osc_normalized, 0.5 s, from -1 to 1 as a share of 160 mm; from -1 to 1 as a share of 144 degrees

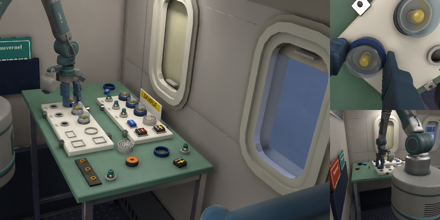R 418 144 38, 0 -1 -100, -85 -53 0, 57. Base. Camera -18 -1403 755, 47 78 -41, 88 -47 9

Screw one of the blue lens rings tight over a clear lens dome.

[0.018, 0.173, -0.003, -0.004, -0.002, -0.422, -0.15, 0.000, 0.000, 0.000]
